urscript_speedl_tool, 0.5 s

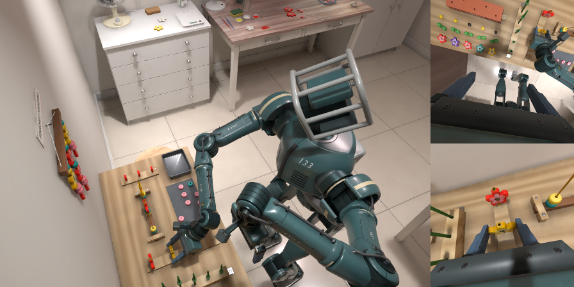R -153 1117 426, -65 71 -28, -39 1 92, 56. L 86 797 341, 0 100 0, -41 0 91, 110. Base. Camera 1165, 0 76 65, 100 0 0

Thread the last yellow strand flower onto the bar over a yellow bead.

speedl(in_tool([0.067, 0.003, -0.067, 0.00, 0.00, 0.00]), a=5) # right
rq_move(150) # right
speedl(in_tool([0.000, 0.000, 0.000, 0.00, 0.00, 0.00]), a=5) # left
rq_move(0) # left
set_base([0.000, 0.000, 0.000])
